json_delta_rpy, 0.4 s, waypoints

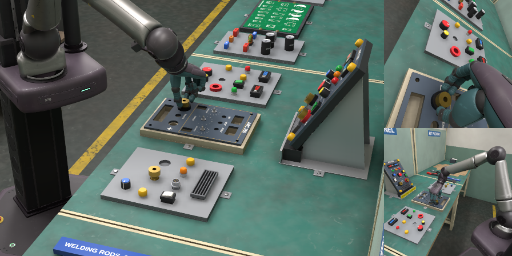R 472 236 51, 1 0 -100, -37 93 0, 28, tips 15 25 124, 24 68 125, 6 68 125, -10 41 66, -22 39 60. Base. Camera 1744 -600 870, -71 48 -51, 56 83 0

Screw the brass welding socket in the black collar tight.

{"arm": {"position": {"x": -0.2, "y": -1.8, "z": -1.5}, "rotation": {"roll": 0.0, "pitch": 0.3, "yaw": 13.1}, "grip": 0.24, "thumb": {"thumb_x": 0.1, "thumb_y": -0.1, "thumb_z": 0.1}, "index": {"index_x": 0.0, "index_y": -5.5, "index_z": 0.0}, "middle": {"middle_x": 0.0, "middle_y": -4.6, "middle_z": 0.0}, "little": {"little_x": 0.4, "little_y": 0.1, "little_z": -0.8}}, "base": {"forward": 0.2, "left": 0.1, "turn_left": 0.0}}
